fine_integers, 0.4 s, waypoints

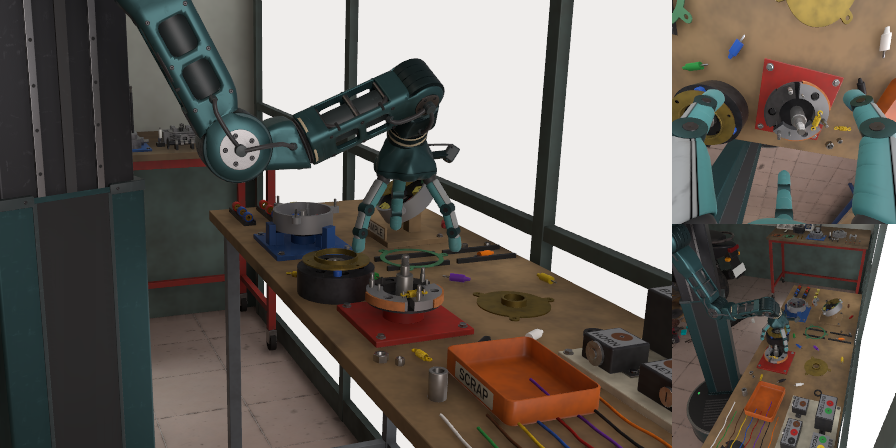R 199 405 131, 1 0 -100, 77 -64 0, 148, tips 0 -83 153, 72 41 153, -71 41 153. Base. Camera 1032 -524 480, -70 66 -26, 68 73 2
19902,40455,13115,28415,13396,119,14780,0,-8321,15259,7177,4144,15277,-7132,4118,15250,0,0,0

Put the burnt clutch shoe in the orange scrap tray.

19904,40453,13113,28416,13396,118,8401,0,-6446,15579,3254,1864,15806,-3294,1930,15775,-1,0,-3
